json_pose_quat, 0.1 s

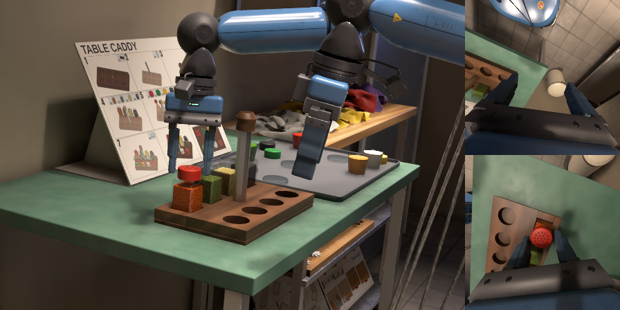R 502 86 97, -4 12 -99, 94 33 0, 48. L 267 238 174, 17 3 -98, -12 99 0, 94. Base. Camera 46 1284 422, 30 -93 -23, -94 -32 8
{"right": {"position": [0.502, 0.086, 0.097], "rotation": [0.049, -0.578, -0.813, -0.036], "gripper": 0.048}, "left": {"position": [0.267, 0.238, 0.174], "rotation": [0.087, -0.061, 0.994, 0.007], "gripper": 0.094}, "base": [0.000, 0.000, 0.000]}

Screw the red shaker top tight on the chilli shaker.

{"right": {"position": [0.504, 0.088, 0.097], "rotation": [0.057, -0.361, -0.931, -0.022]}}
